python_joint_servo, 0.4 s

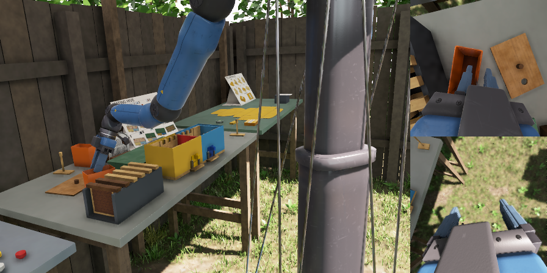R joints 35 7 133 9 -109 -12, 449 -433 304, 50 -17 -85, -31 -95 0, 94. L joints 26 32 57 -28 -86 84, 528 551 98, -16 44 -88, 95 32 -2, 30. Torso joints 786. Base. Camera -736 522 505, 92 -30 -25, -32 -94 -6
right.servo_j([0.612, 0.121, 2.320, 0.162, -1.897, -0.203])
right.gripper.move(0.094)
left.servo_j([0.455, 0.555, 0.987, -0.490, -1.497, 1.459])
left.gripper.move(0.030)
torso.move(0.786)
base.move(0.000, 0.000, 0.000)

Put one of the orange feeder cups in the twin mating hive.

left.servo_j([0.455, 0.555, 0.989, -0.490, -1.499, 1.458])
left.gripper.move(0.000)
